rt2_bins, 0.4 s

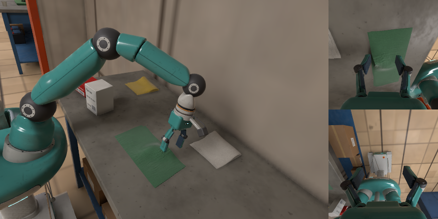R 555 -84 1114, 0 0 -100, 0 -100 0, 96. L 382 548 953, 1 -21 -98, 2 -98 21, 64. Camera 781 163 1453, -65 54 -54, 57 81 11

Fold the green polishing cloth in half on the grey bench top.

0 128 128 128 128 128 128 0 135 94 115 167 130 128 68
